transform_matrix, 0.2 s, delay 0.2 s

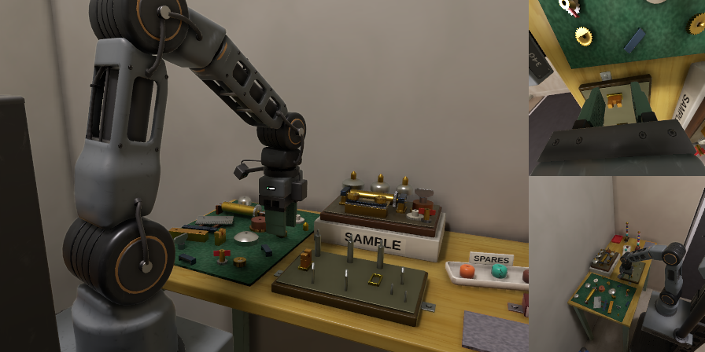R 396 -85 955, 0 0 -100, 100 3 0, 42. Base. Camera -324 -426 1261, 86 45 -25, 46 -89 -1
matrix: -0.032 0.999 0.000 0.396 0.999 0.032 -0.004 -0.085 -0.004 0.000 -1.000 0.955; gripper: 0.042
base: 0.000 0.000 0.000

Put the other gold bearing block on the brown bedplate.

matrix: -0.041 0.999 -0.001 0.415 0.999 0.041 -0.005 0.005 -0.005 -0.001 -1.000 0.954
